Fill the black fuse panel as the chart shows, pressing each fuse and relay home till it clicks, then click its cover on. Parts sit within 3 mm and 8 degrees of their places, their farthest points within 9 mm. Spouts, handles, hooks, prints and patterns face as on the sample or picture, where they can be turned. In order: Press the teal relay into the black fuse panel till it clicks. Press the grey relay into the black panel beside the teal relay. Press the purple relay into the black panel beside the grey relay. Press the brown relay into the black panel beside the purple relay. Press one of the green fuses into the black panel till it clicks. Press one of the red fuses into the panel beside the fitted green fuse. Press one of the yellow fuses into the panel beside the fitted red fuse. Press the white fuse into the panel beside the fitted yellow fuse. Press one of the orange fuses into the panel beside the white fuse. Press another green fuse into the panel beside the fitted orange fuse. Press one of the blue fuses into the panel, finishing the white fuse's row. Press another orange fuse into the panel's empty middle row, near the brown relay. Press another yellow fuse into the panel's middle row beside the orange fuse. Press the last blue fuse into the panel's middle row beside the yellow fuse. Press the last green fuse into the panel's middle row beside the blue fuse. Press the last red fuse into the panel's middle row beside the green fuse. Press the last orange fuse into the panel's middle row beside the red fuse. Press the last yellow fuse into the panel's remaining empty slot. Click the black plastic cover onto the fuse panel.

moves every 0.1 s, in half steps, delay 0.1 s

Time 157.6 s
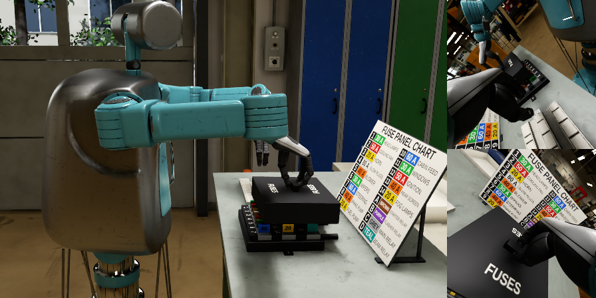C514 R547600570500600500600500506011t515534624i521560626m504561625e520543496 L530602631501600491494509599035t515478624i521429625m505428625e471563695

hold
hold
R485502505501500498500
R468506512503502497500
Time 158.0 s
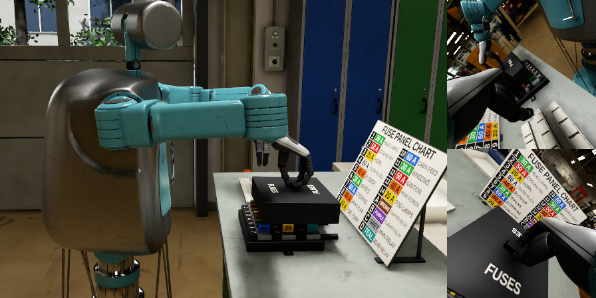C514 R547600570500600500600500506011t515534624i521560626m504561625e520543496 L530602631500600491494509599035t515478624i521429625m505428625e471563695

R458516519503502497500
R456526520501502496500
R470532514
R489532504
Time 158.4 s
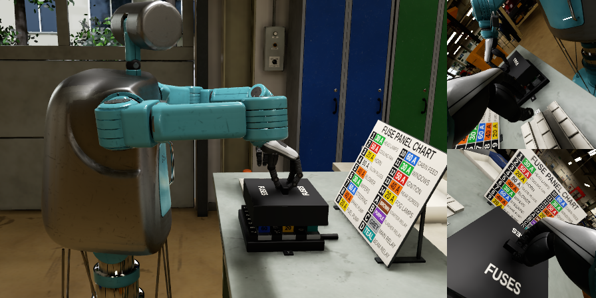C514 R540604574502600502600497505011t515534624i521559626m504561625e521545499 L529602631500600491494509599035t515478624i521429625m505428625e471563695

R498528499
R501520498
R500516500
R500516500
